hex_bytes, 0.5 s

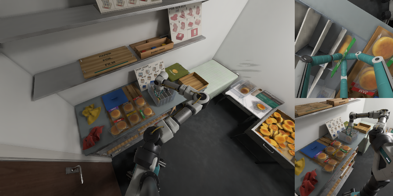R 112 914 627, -8 100 -4, -89 -9 -45, 5, tips 0 -10 199, 7 4 199, -7 4 199. Base. Head -68 56. Camera 1054, 0 84 55, 100 0 0

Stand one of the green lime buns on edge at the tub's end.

7DC7F5855800800800FB1800800800800800800800800800800800800800800
